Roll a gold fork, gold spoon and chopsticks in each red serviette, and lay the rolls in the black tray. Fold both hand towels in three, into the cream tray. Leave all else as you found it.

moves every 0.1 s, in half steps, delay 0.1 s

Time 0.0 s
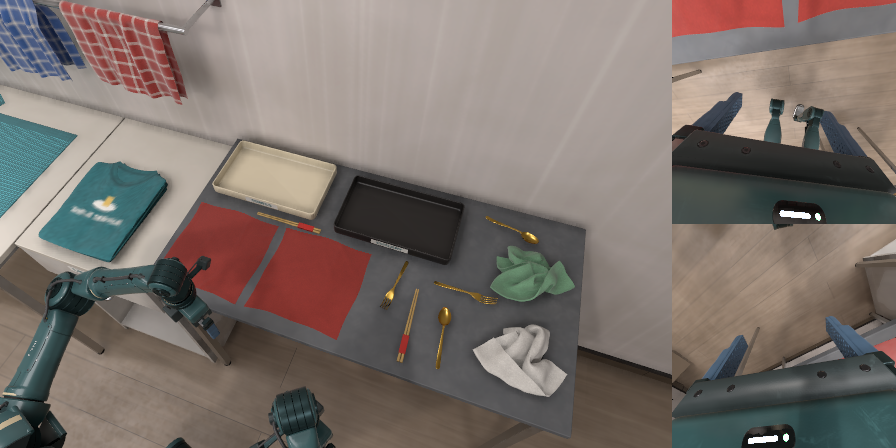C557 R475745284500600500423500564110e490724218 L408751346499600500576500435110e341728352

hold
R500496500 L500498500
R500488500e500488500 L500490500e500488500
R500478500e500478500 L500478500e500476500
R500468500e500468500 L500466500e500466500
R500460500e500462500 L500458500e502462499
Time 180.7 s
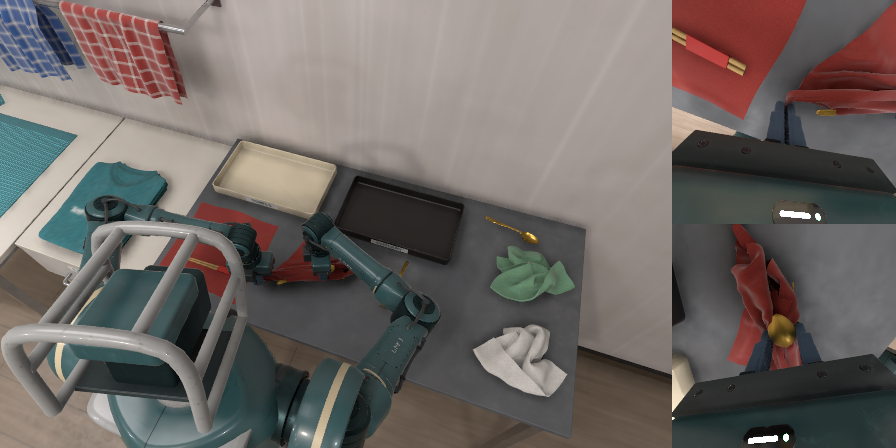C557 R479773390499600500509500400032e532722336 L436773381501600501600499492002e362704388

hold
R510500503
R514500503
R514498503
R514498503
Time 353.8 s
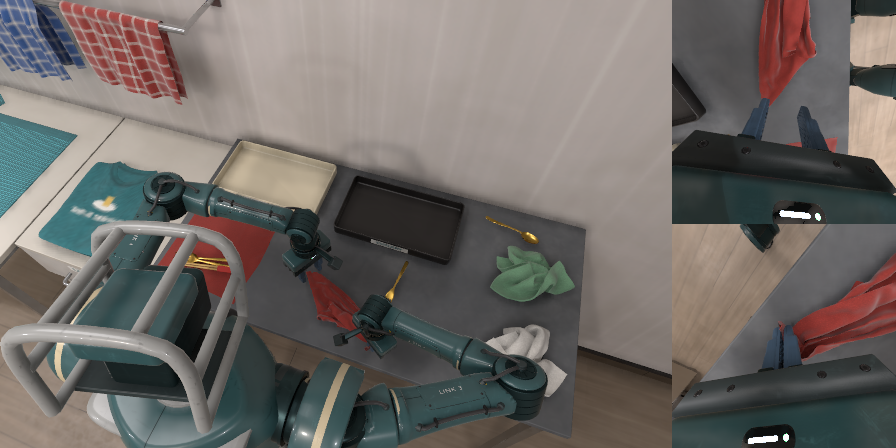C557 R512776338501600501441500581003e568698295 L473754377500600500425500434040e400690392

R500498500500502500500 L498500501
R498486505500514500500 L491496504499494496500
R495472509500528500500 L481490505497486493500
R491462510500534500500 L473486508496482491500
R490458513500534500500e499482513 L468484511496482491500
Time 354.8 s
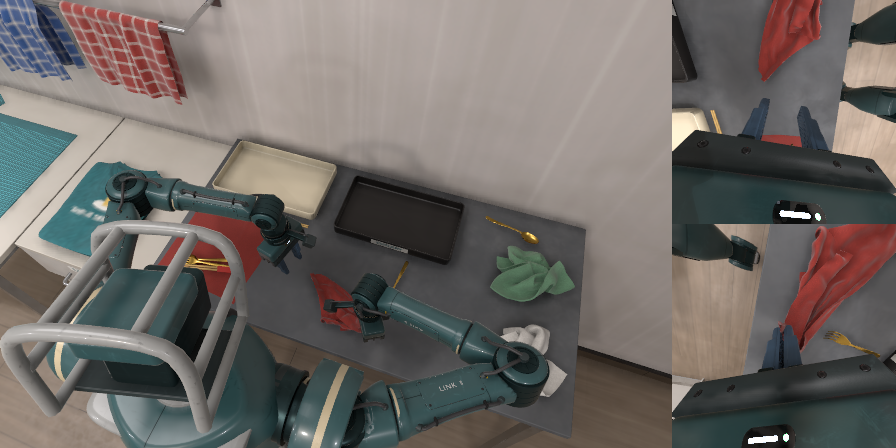C557 R508759343500600501484500599003e568693299 L461748381514599496443505418040e380689393

R489454517500536500500 L472486511494488490500
R489456517500534500500 L475488508494490490500
R491458514500534500500 L481488505494490490500
R491462514500534500500 L487490505494492491500
R491464514500534500500e494476517 L491490504494496491500e472494494
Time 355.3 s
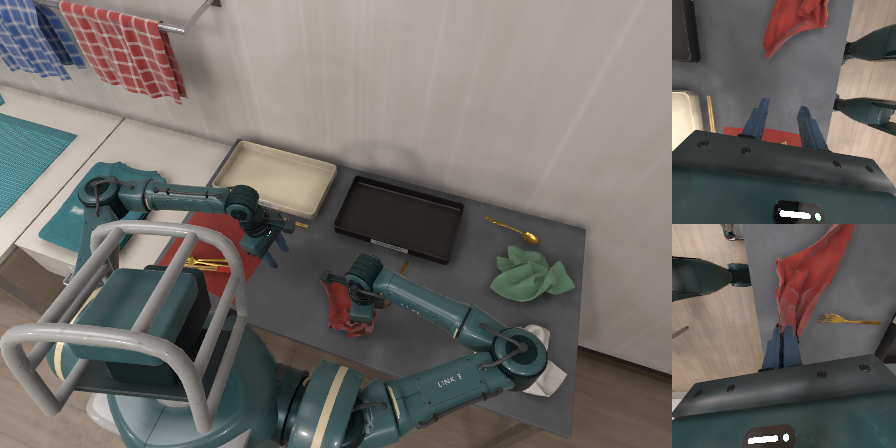C557 R505747347501600500517500599003e566688303 L454745384525597492453505412040e366690391

R491464516500534500500 L491492504494496491500e476498492
R491464516500534500500 L491492506494496491500
R491464516500534500500 L491494506494496490500
R491466516501534502500 L493494505496496491500
R489466517501534502500 L493494503496496491500
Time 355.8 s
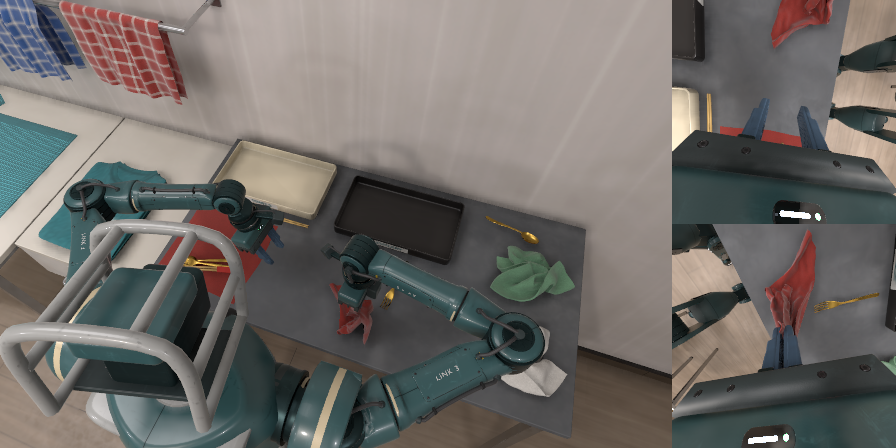C557 R502736352500600500550500586003e564682309 L451742385534593489457505410040e357691388

R491466516500534500500 L493492503494496491500
R491466516500534500500 L493494505494496491500
R491466516500534500500 L493494505496498491500
R491466516500534500500 L495494504494498491500
R491468516502534499500 L495494504494496491500
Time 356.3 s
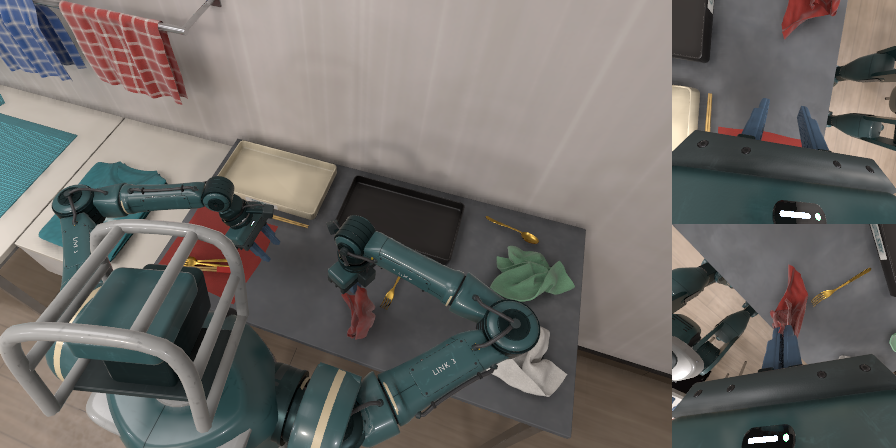C557 R500728356500600500573500568003e562678312 L450741386542590486460504409040e352693386

R492468518500534500500 L495496504496496491500
R492470518500534500500 L495496504496498491500
R493470516500536500500 L495496504494498491500
R492470514500536500500 L498494505494498491500
R493470516500534500500 L497494503497498493500
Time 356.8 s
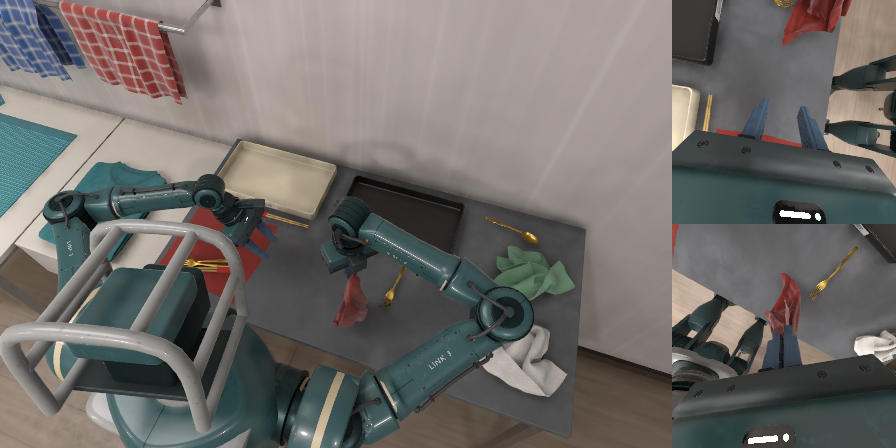C557 R498719360500600500591500540003e559673316 L449739387549585483463503407040e348694383

R493474516500534500500 L497496503497498493500
R494474513500534500500 L497496503494498491500
R496474512502534499500 L498496505494498491500
R498476512502534499500e490478502 L499494503497500493500
R498478512500534500500e490478502 L501494502497500493500
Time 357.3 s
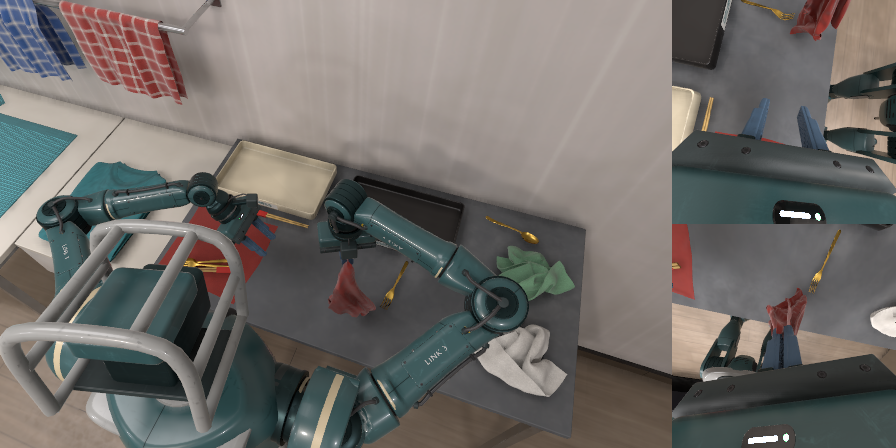C557 R496711364500600501600500506003e555667319 L448738388557580481464503407040e344696381

R497478510500534500500 L501496502497498493500
R497480510500534500500 L499496503496498491500
R499482509500534500500 L501496502496500491500
R499482509500536500500 L501496502497500493500
R499482509500536500500 L503496501497500493500
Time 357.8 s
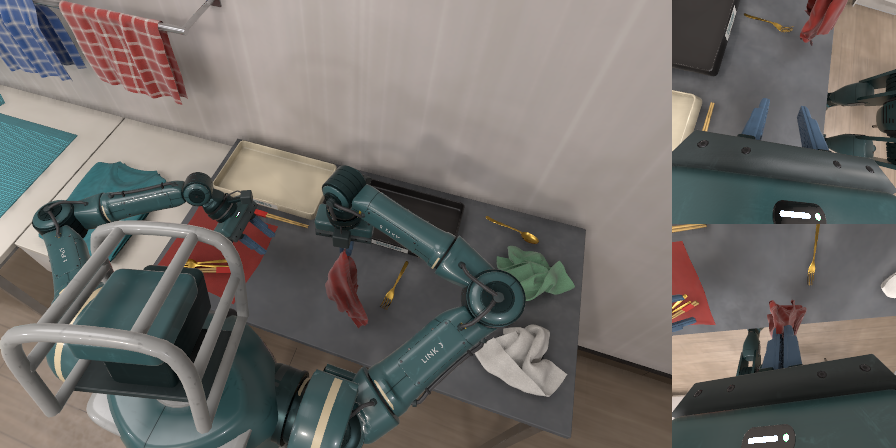C557 R496706367501600500596500473003e553663320 L448737389563575479465502406040e341698379

R501482508500536500500 L503494501496498491500
R501482508500536500500 L503494501494498491500
R500484506500536500500 L503496501495500493500
R500484506500536500500 L505496502496500491500e497500497
R498484507500538500500 L505496502496500491503
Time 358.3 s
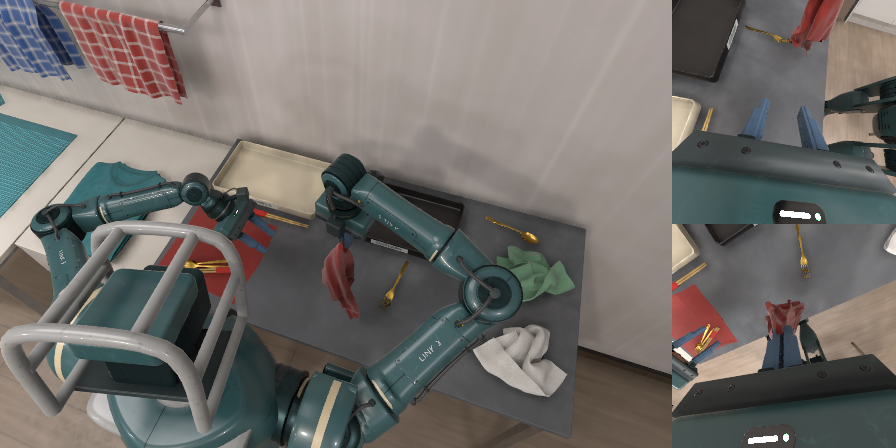C557 R496702369501600500584500445003e552660320 L449735389568570477466502406040e340699378

R499484509500538500500 L504496500497500493500
R501484508502538499500 L504496500497500493500
R500484506503538501500 L506494500496500491500
R500486506501536502500 L506496500496498491500
R500486506500536500500 L506496500497498493500
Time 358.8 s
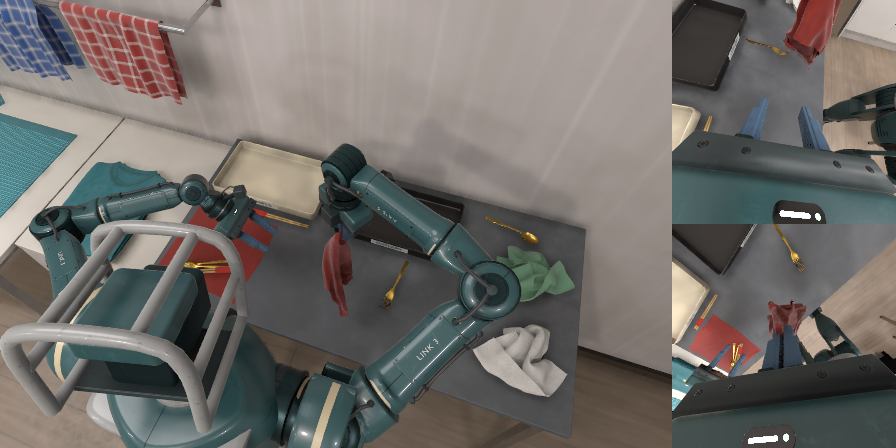C557 R496697371500600500556500417003e550656320 L450734389574562475467501406043e339700377

R500486506500536500500e490482497 L504496500497500493503
R500488506500536500500 L504496500497500493500
R500488506500536500500 L506496500497500493500
R500488504500534500500 L506496500497500493500
R501488504500534500500 L504498500497500493500
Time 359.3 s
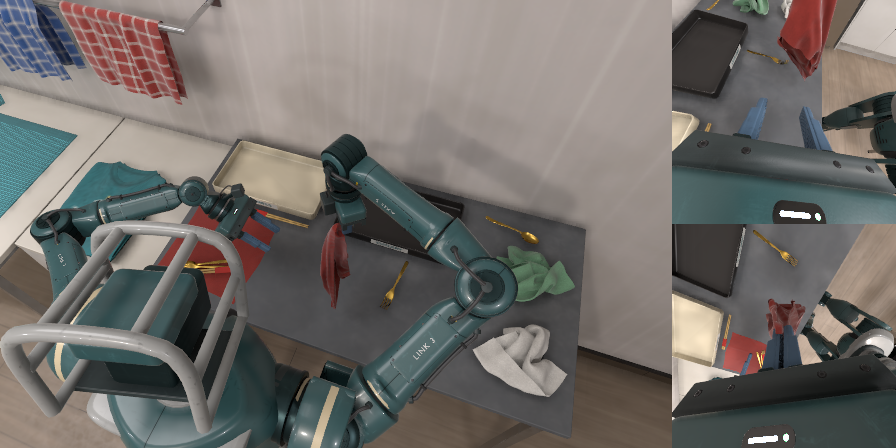C557 R495694373500600500528500404003e548653320 L452733389578557473467501406046e339702377

R501490504500532500500 L504498500498500494500
R500490504500530500500 L504496500498500494503
R500490504500530500500 L504496500498500494500
R500492504500530500500 L504498500496500495500
R501494504500528500500 L504498499
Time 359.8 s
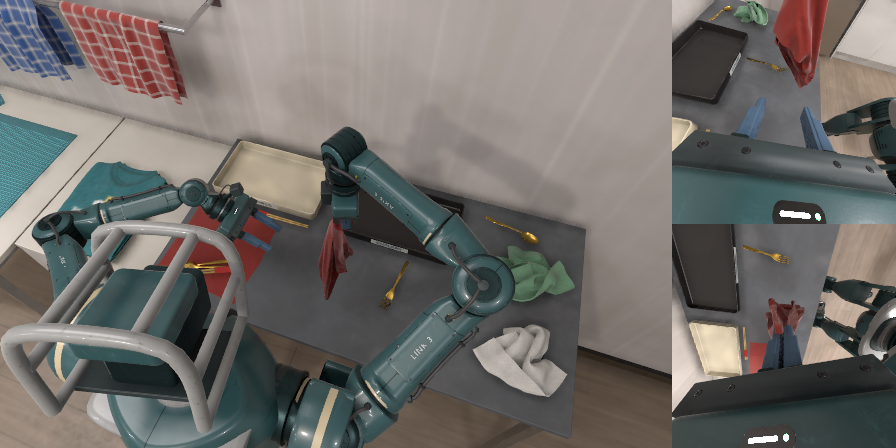C557 R496691374500600500499500400003e546650320 L453732389581552472467501406049e339704376

R501494502500524500500 L502498499499500496500
R500496500500514500500
L500500500
hold
hold
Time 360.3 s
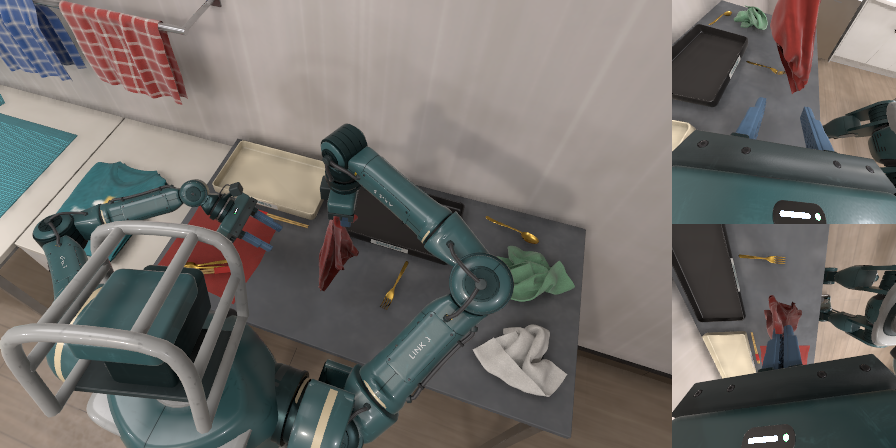C557 R496690374501600500484500401003e546649320 L453732389582550472467500406049e339705376

hold
hold
hold
hold
hold
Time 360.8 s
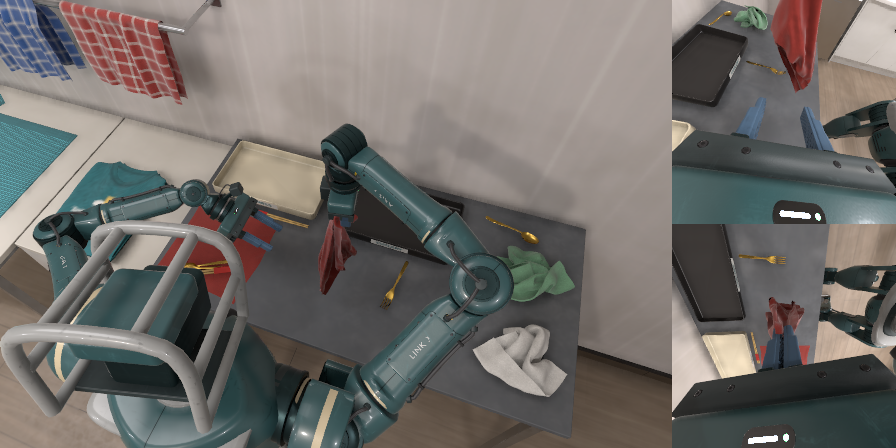C557 R496690374501600500485500401003e546649320 L453732389582550472467500406049e339705376

hold
hold
hold
hold
hold
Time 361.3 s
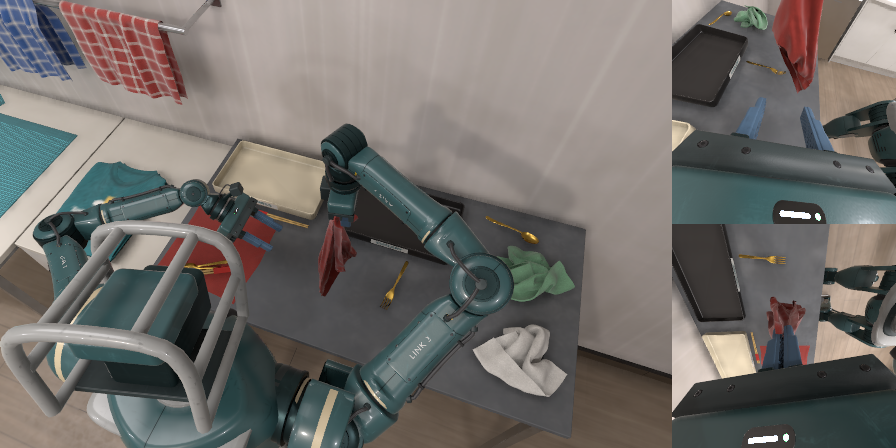C557 R496690374501600500485500401003e546649320 L453732389582550472467500406049e339705376

hold
hold
hold
hold
hold
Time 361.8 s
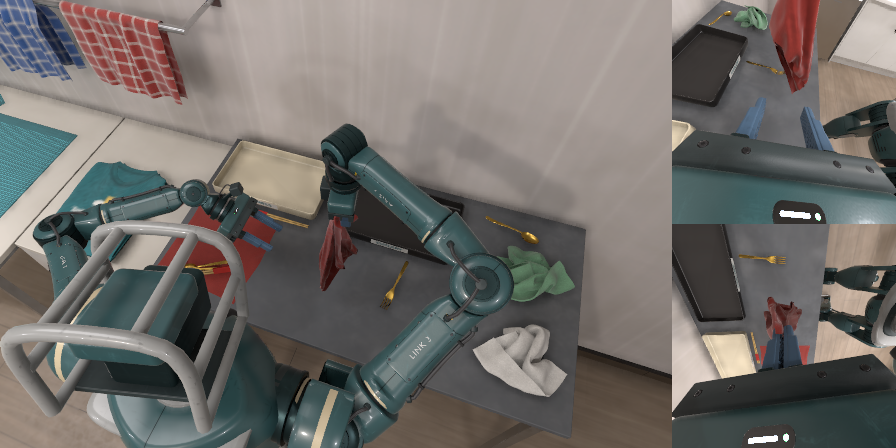C557 R496690374501600500485500401003e546649320 L453732389582550472467500406049e339705376

hold
hold
hold
hold
hold
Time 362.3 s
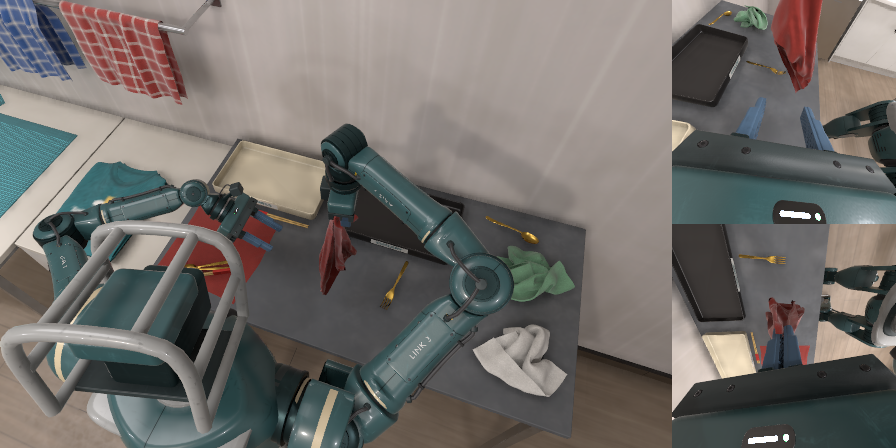C557 R496690374501600500485500401003e546649320 L453732389582550472467500406049e339705376

hold
hold
hold
R500500500500486500500 L506498498
R500500500500470500500 L513494495
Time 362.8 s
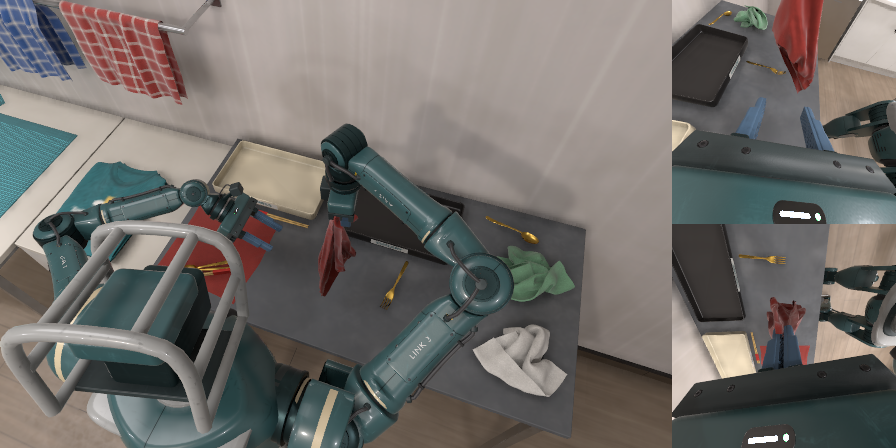C557 R496690374501600500489500401003e546649320 L454732389582550472467500406049e339705376

R501500502500464500500 L519490493
R501500502500464500500 L520490492500500500497
R500500500500464500500 L520490492
R500500500500462500500 L523488493
R500500500500462500500 L525488492e516490513
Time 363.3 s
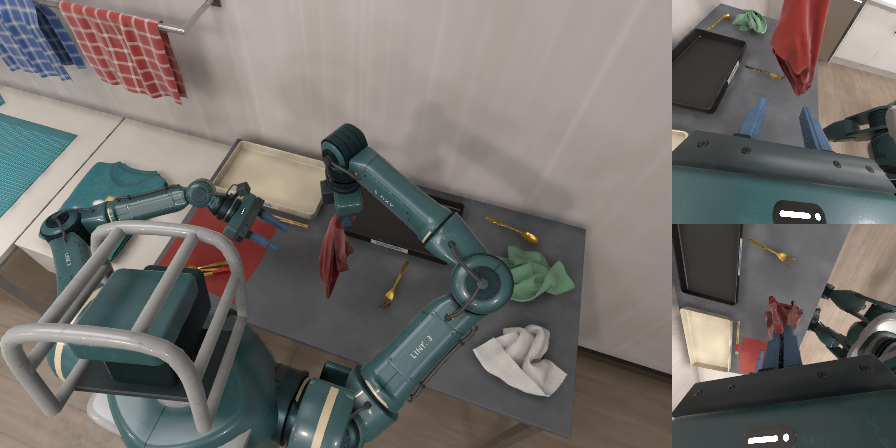C557 R496690374500600500520500402003e546651321 L459729387582550472467500406046e342704378

R500500500500462500500 L525488492
R500500500500462500500 L524486490
R500500500500462500500 L524488490500500500497
R500500500500464500500 L524488490
R500500500500466500500 L523488493
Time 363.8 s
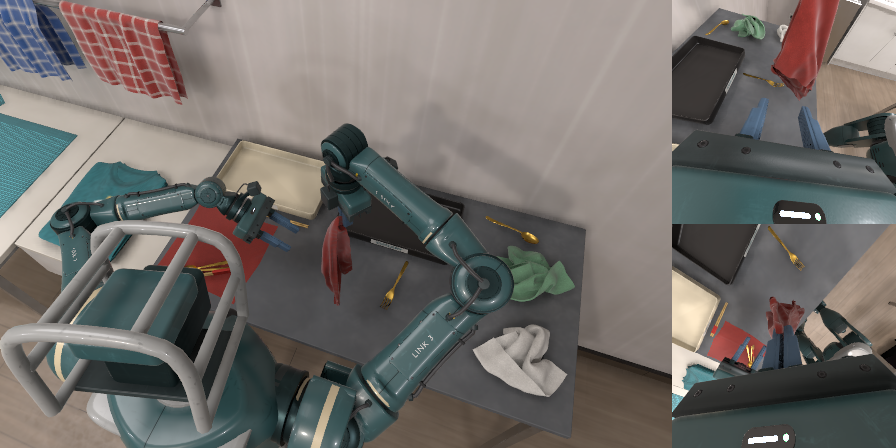C557 R496690374500600500553500416003e547653322 L466726385582550471467500406043e347703382

R500500500500466500500e500500500 L523488493
R500500500500466500500 L520490492
R499500498500468500500 L519490493
R500500500500470500500 L517490493500500500497
R500500500500472500500 L515492494
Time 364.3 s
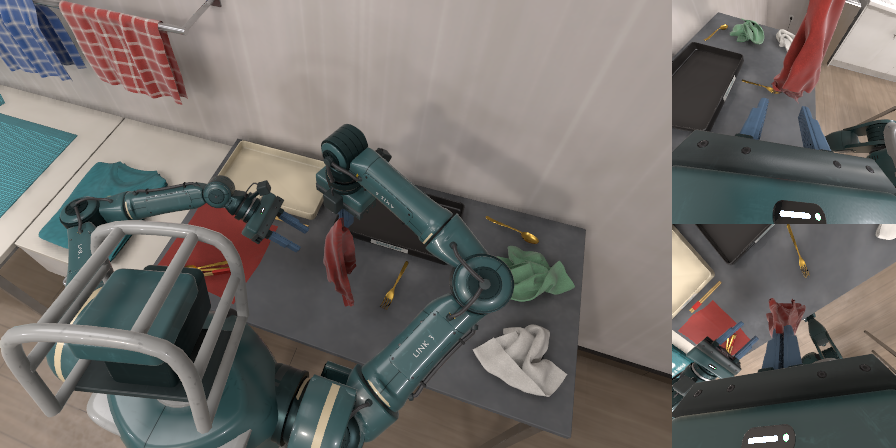C557 R496690374500600500577500436003e547654322 L471723383582550472467500406043e352701385

R500500500500476500500 L511496496
R500500500500486500500 L506498498
R500500500500494500500
hold
L500500500
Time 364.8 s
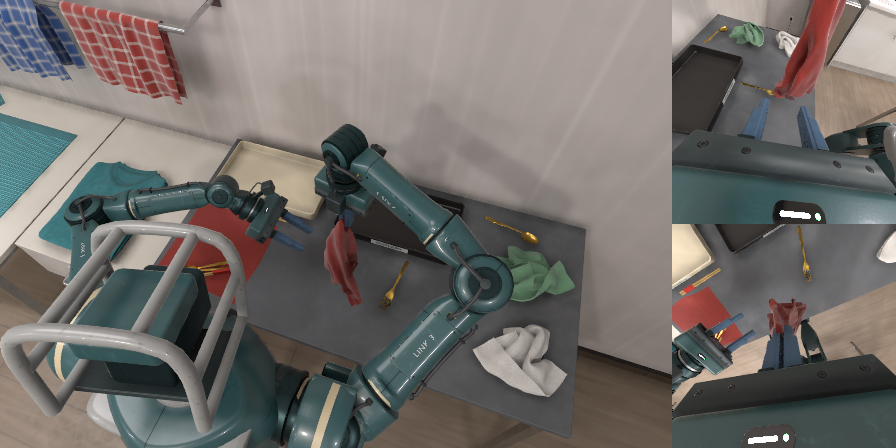C557 R496690374500600500586500449003e547656323 L473722382582550472467500406040e354701386

hold
hold
R500500500500486500500e497490497 L502500493
R500500500500472500500e495484493 L504500488500500500497
R500500500500466500500 L504500483
R498500501500464500500 L503500481
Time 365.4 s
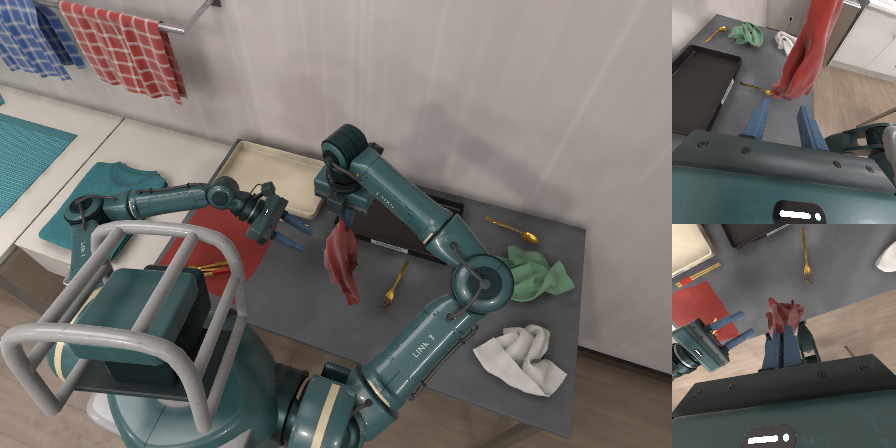C557 R496690374500600500591500458003e547654322 L474722381582550472467500406037e354701386

R500500500500464500500 L505500479
R500500500500464500500 L506500478
R500500500500464500500 L506500476e503488503
R500500500499464498500e497494499 L506500476
R500500500499466498500 L505502479
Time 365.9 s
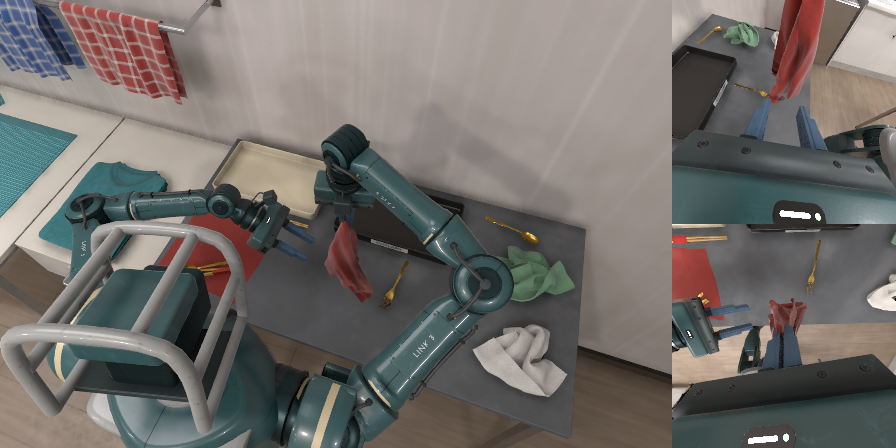C557 R496690374500600501600500490003e547656323 L475722375582550472467500406037e355699386

R500500500500468500500 L505502479500500500497
R500500500500468500500 L505500481
R500500500500470500500 L503500481
R500500500500472500500e499492496 L502500484
R500500500500476500500e496482491 L502500488
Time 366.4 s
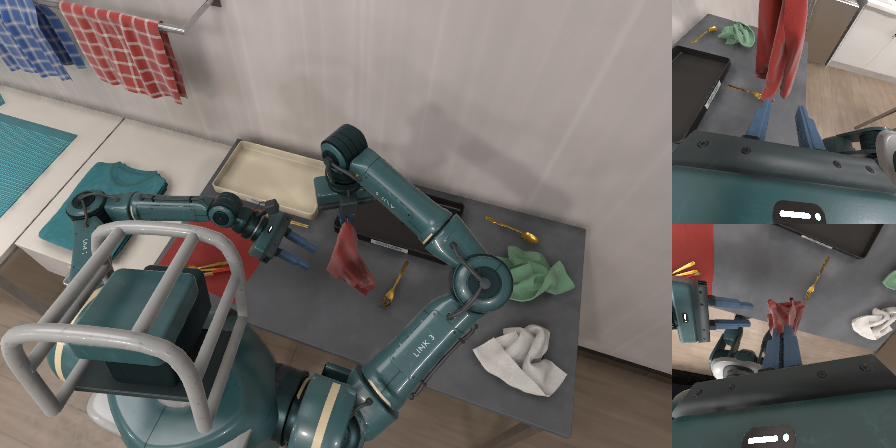C557 R496690374500600501598499521003e547656323 L477722369582550472467500406034e356698387

R500500500500486500500 L502500493
R500500500
hold
hold
hold
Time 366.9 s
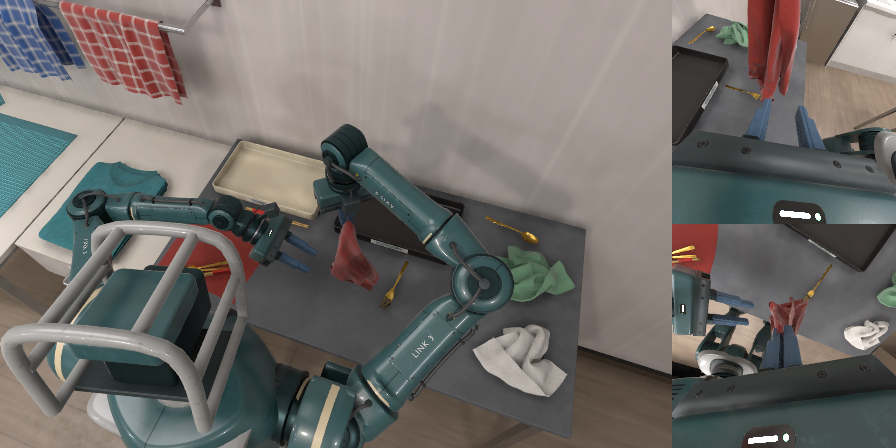C557 R496690374500600501595499532003e547654322 L477722368582550472467500406034e357698387

hold
hold
hold
hold
hold
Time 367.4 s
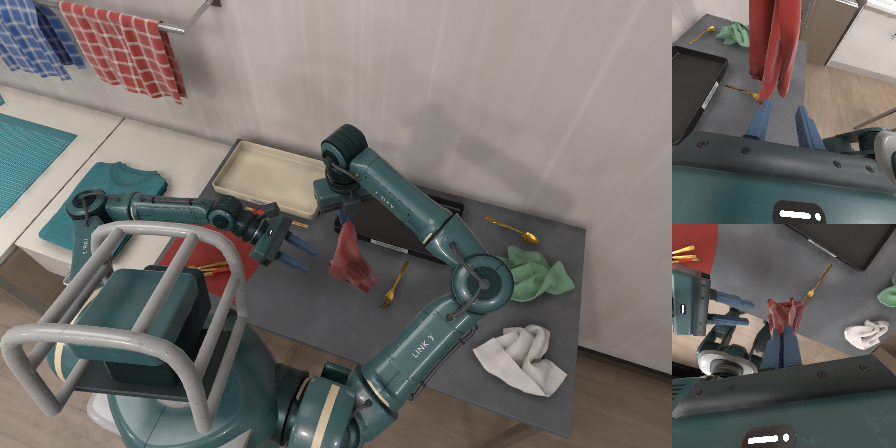C557 R496690374500600501595500532003e547654322 L477722368582550472467500406034e357698387

hold
hold
hold
hold
hold
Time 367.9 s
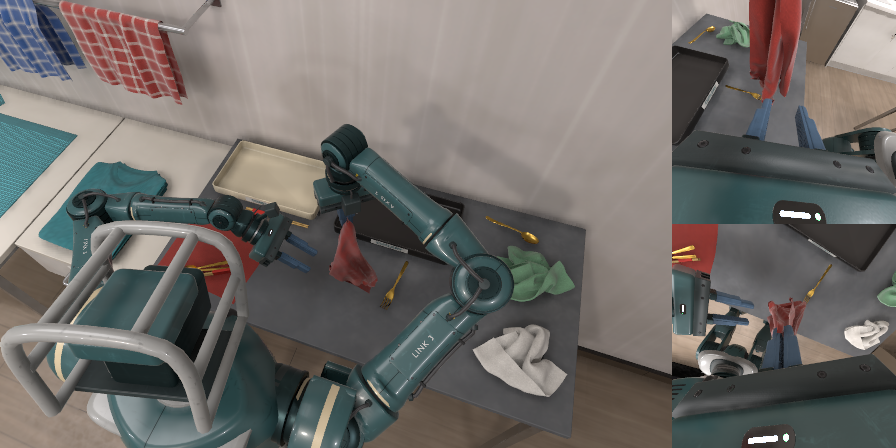C557 R496690374500600501595500532003e547654322 L477722368582550472467500406034e357698387

hold
hold
hold
hold
hold
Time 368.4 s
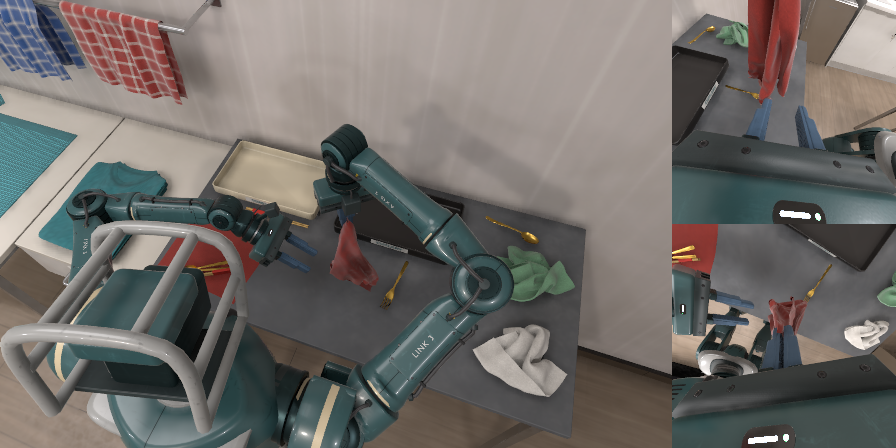C557 R496690374500600501595500532003e547654322 L477722368582550472467500406034e357698387

hold
hold
hold
hold
hold
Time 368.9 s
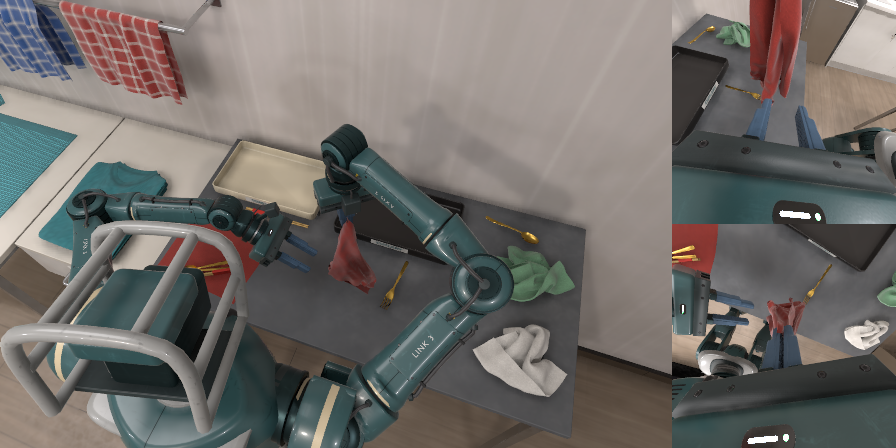C557 R496690374500600501595500532003e547654322 L477722368582550472467500406034e357698387

hold
hold
hold
hold
hold
R500500500500486500500 L497502503
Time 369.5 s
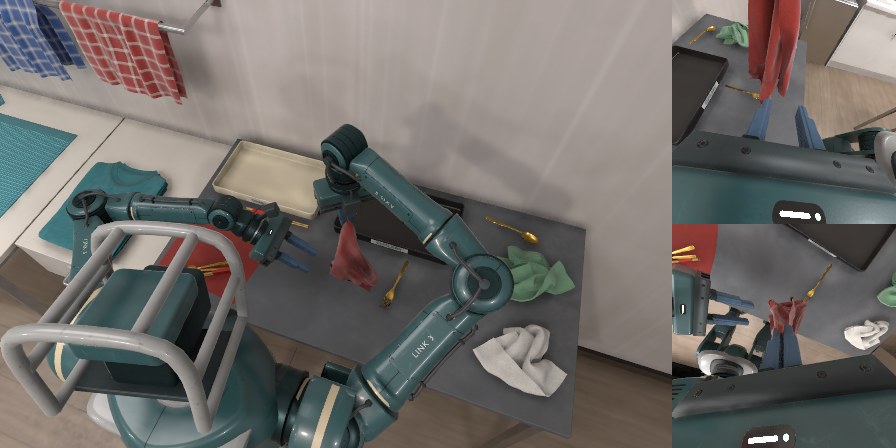C557 R496690374500600501595499532003e547654322 L477722368582550472467500406034e357698387

R500500500500472500500 L496504506
R500500500500468500500 L494504507
R500500500500470500500 L492504507
R500500500500470500500 L490504508
R500500500500470500500 L490506508
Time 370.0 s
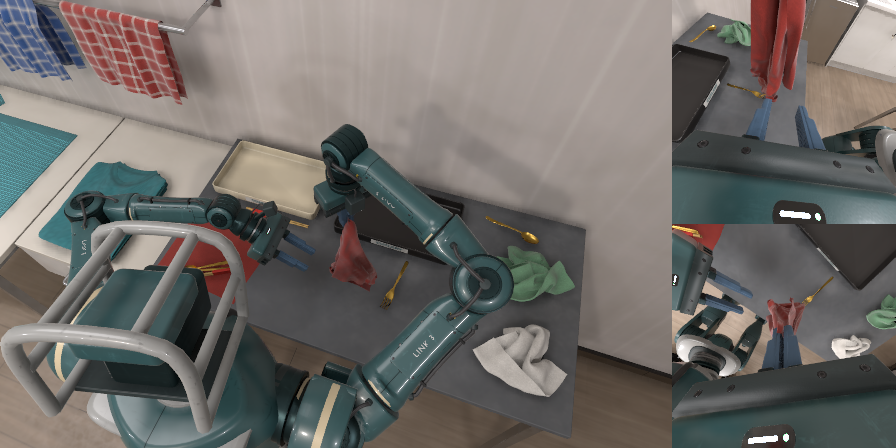C557 R496690374500600501584500554003e547655323 L475723369582550472467500406034e355699387

R500500500499470498500e497490497 L491506510
R500500500499468498500e496482491 L491506510
R500498500500468500500 L491504510
R500500500498470501500 L491504510
R500500500498470501500 L493504509
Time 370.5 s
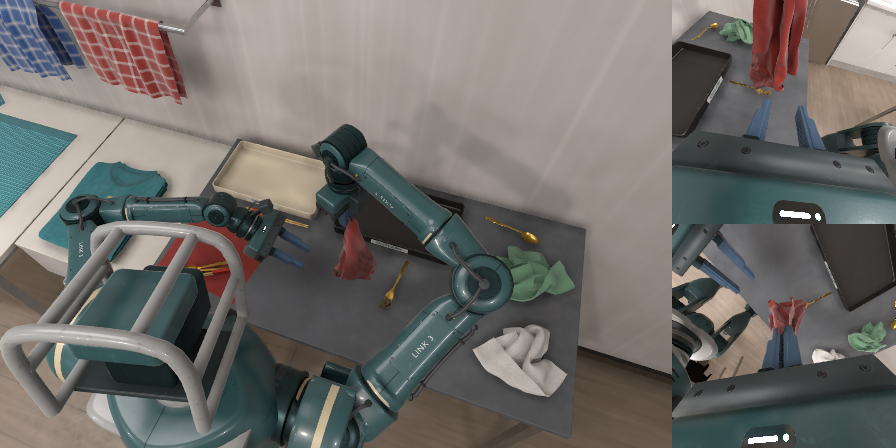C557 R496690374501600500565499576002e547654322 L473725372582550472467500406034e353700385

R498500501500470500500 L493506509
R500500500500468500500 L493504509
R500500500500468500500 L495502509
R500500500500470500500e502500499 L498502507
R500500500500468500500e500490494 L500502506
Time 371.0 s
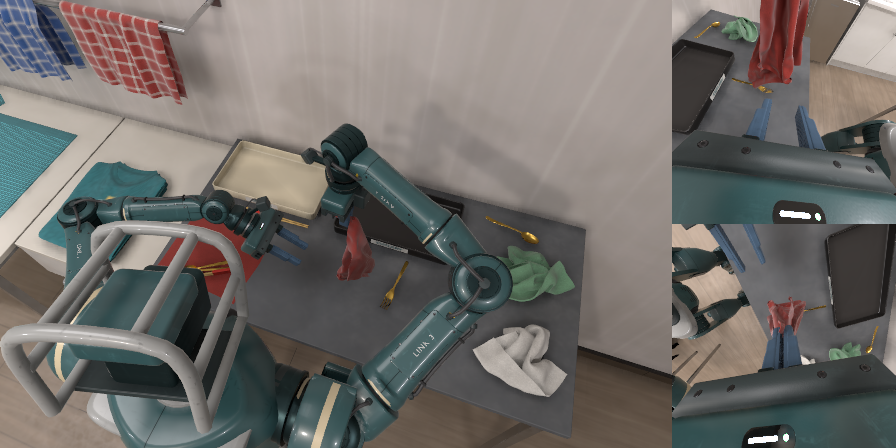C557 R496690374500600500537500593002e547656323 L471726375582550472467500406034e351701384

R500500500500466500500e497486493 L502502506
R500500500500468500500 L505500507
R500500500500466500500 L507498506
R500500500500464500500 L509498505
R500500500500464500500 L512498504
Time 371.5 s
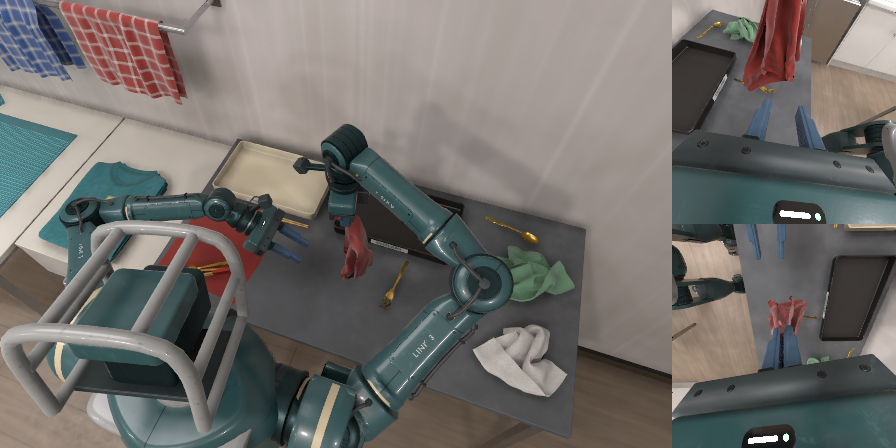C557 R496690374500600500508500600002e547655322 L472726376582550472467500406034e352701385

R500500500499464498500e500500500 L514498503
R502500499499464498500e497486493 L514500503
R500500500500464500500 L514500503500500500503
R500500500500464500500e501498497 L516498502
R500500500500462500500 L517498504
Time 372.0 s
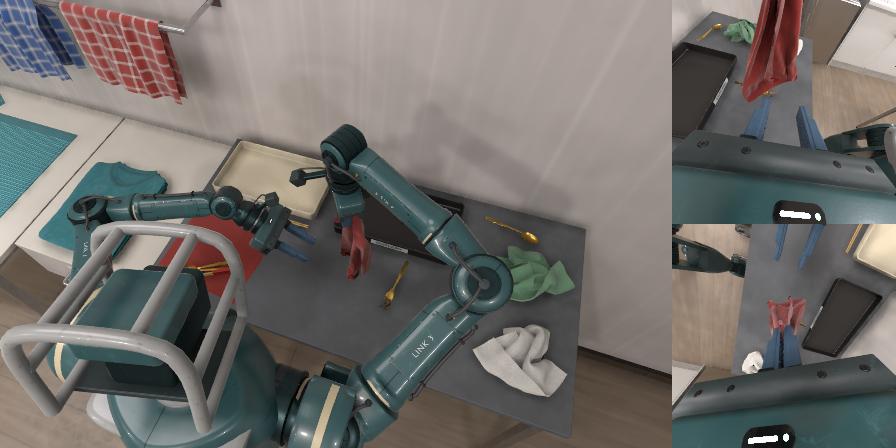C557 R496690374501600501471500596002e547654322 L476725377582550471467500406037e357701387

R500498500500464500500 L517498504
R500500500498466501500 L516498502
R500500500498466501500 L516498502
R500500500500466500500e499496498 L514498503500498500503
R500500500500468500500 L513498501
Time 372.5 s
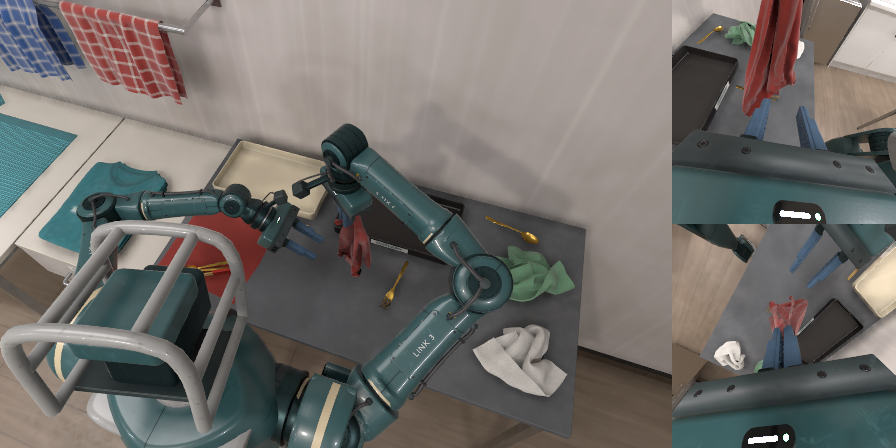C557 R496690374500600500443500582002e547656323 L481725378582550472467500406037e360701388

R500500500500472500500 L511498500500500500500
R500500500500472500500 L510500503
R500500500500476500500 L508500503
R500500500499486498500
hold
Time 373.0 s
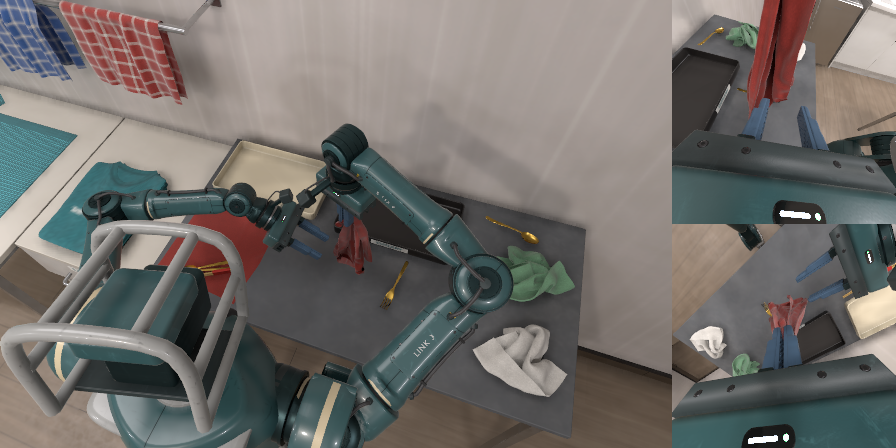C557 R496690374500600500424500565002e547656323 L483725378582550472467500405040e363701389

R500500500500498500500 L500500500
hold
hold
R500500500500516500500 Le501490502
R498500501500530500500 L503500501500500500497
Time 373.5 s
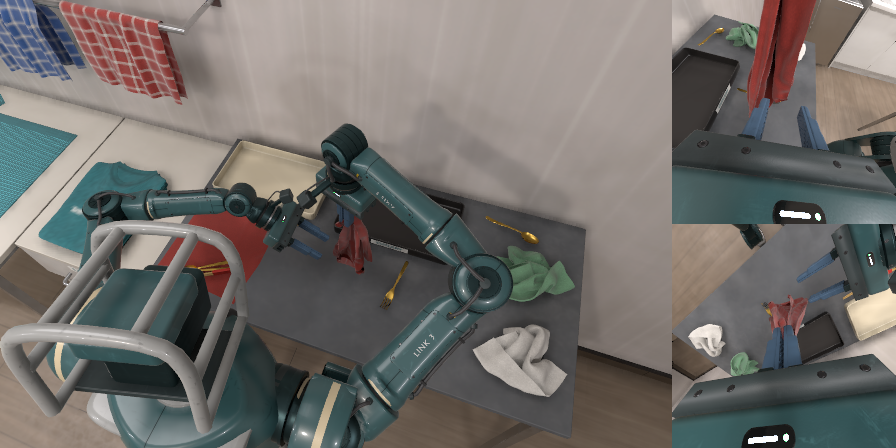C557 R496690374500600500427500568002e547656323 L483725378582550472467500405040e363700389

R498500501500534500500 L503498503
R500500500500536500500e499488492 L503498503500500500497
R502500499502536499500 L502498506
R502500499502536499500 L502498506
R500500500501536502500 L504500505
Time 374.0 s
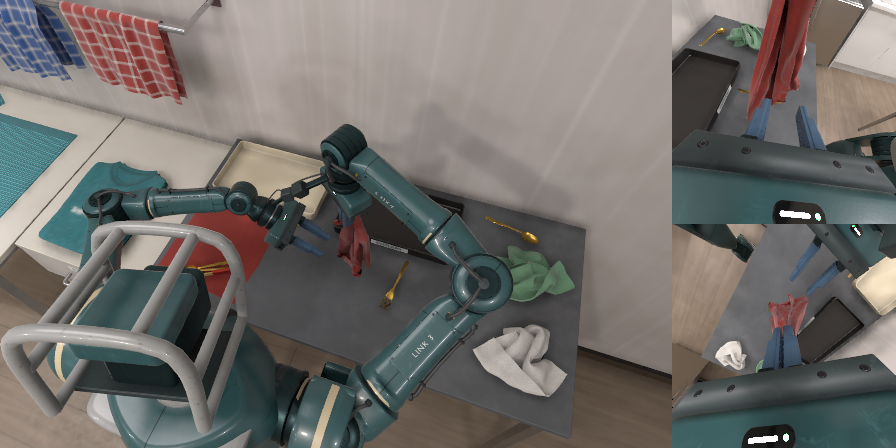C557 R496690374501600501454500589002e547654322 L484724379582550472468500405036e364700389

R500500500501536502500 L504500505
R500500500500536500500 L503500503
R500498500500536500500 L503498503500500500497
R498498501500536500500 L503498503
R500500500500534500500 L504500505
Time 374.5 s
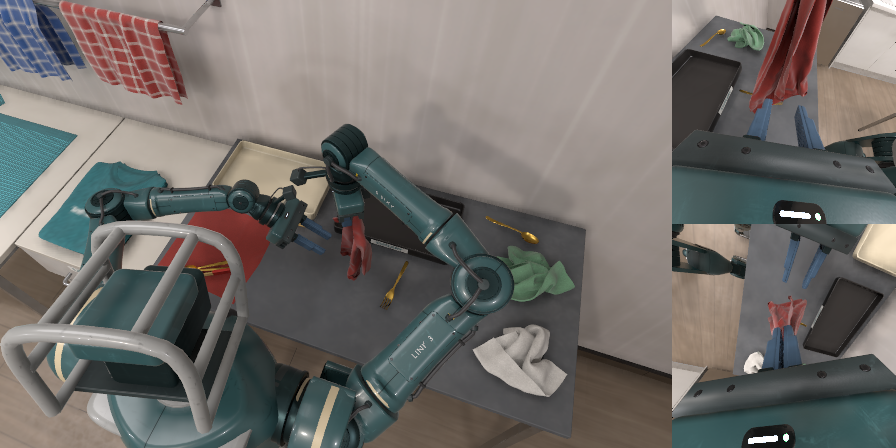C557 R496690374500600500483500599002e547653321 L485724380582550472468500405033e365700390

R500500500500532500500e498488494
R500500500500530500500 L501500504500500500497
R499500498500528500500 L501498504
R500500500500524500500
R500500500500514500500
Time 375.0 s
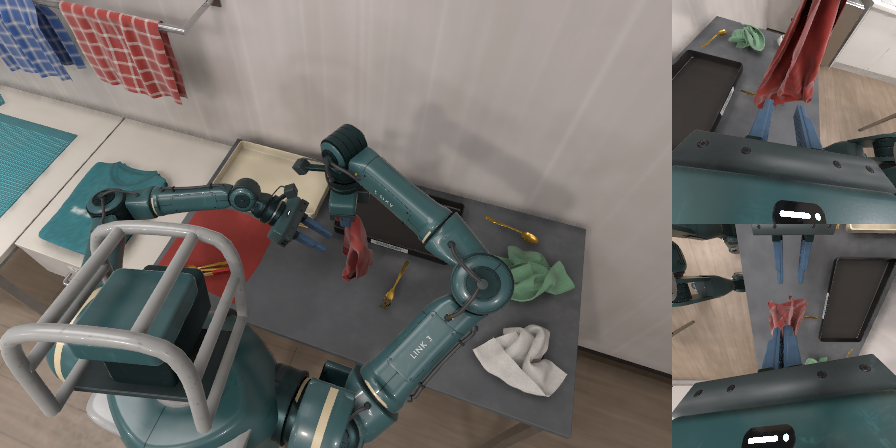C557 R496690374500600500512500599002e546650320 L485724381582550472468500405030e366700390

R500500500
hold
hold
L507504497
L516508496
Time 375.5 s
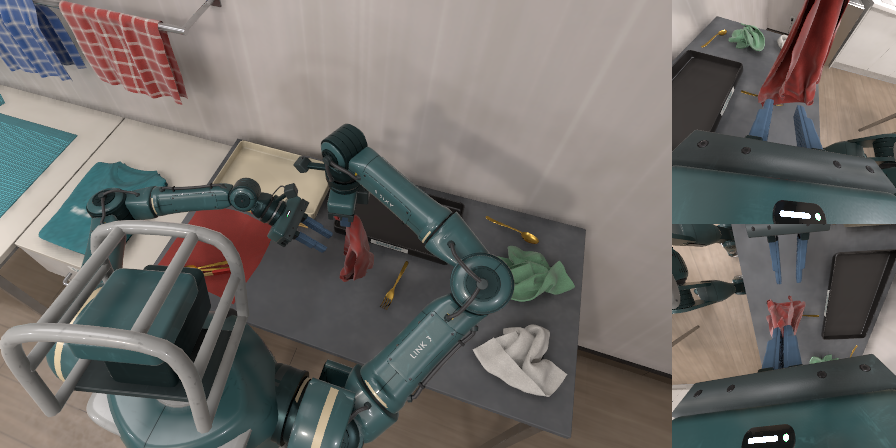C557 R496690374500600500516500599002e546650320 L486724381582550472468500405030e366700390

L521510494
L520510492
L522510491
L525510492
L525512492
